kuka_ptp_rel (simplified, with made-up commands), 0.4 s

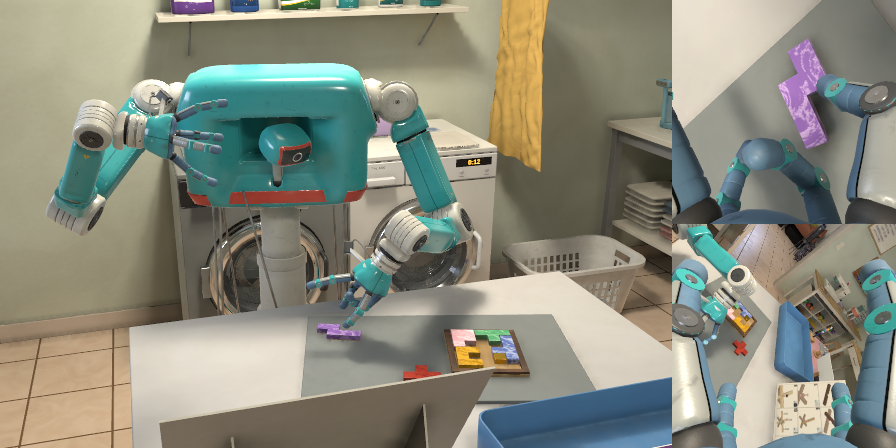R joints 45 32 -6 106 109 -77 52, 428 -92 443, -7 98 -19, 99 8 8, 126, tips 0 -73 123, 72 0 123, 0 72 123, -72 0 123. L joints 14 24 -19 109 59 -91 39, 375 143 65, 1 -58 -82, -100 -4 2, 66, tips 0 40 123, 97 0 107, 0 -40 123, 17 0 79. Torso joints 515. Camera 1769 74 765, -94 3 -34, 4 100 -1

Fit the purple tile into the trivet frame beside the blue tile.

L: PTP_REL {A1 2.05, A2 -1.16, A3 -4.47, A4 -4.14, A5 1.57, A6 -0.07, A7 -7.75}
L: GRIP(66.1)
